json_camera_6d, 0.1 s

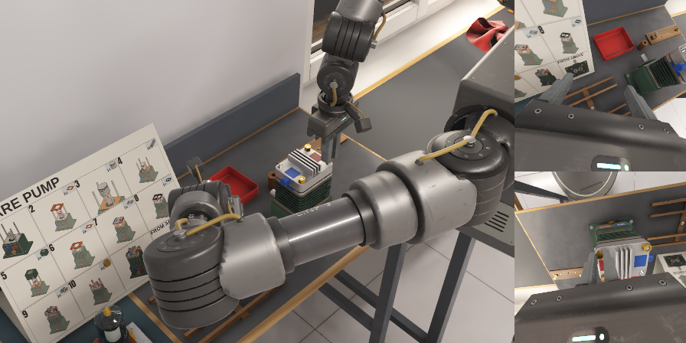R 153 -36 1385, 0 74 67, -66 50 -55, 12. L -95 84 1290, -10 11 99, 99 -10 11, 94. Camera 1128, 0 -74 -67
{"right": {"position": [0.153, -0.036, 1.385], "rotation": [0.748, 0.449, -0.488, -0.663, 0.503, -0.554], "gripper": 0.012}, "left": {"position": [-0.095, 0.084, 1.290], "rotation": [-0.107, -0.989, 0.098, 0.989, -0.096, 0.110], "gripper": 0.094}}

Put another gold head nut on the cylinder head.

{"right": {"position": [0.152, -0.034, 1.387], "rotation": [0.748, 0.450, -0.488, -0.664, 0.502, -0.554], "gripper": 0.009}, "left": {"position": [-0.095, 0.084, 1.290], "rotation": [-0.107, -0.989, 0.099, 0.989, -0.096, 0.110], "gripper": 0.094}}
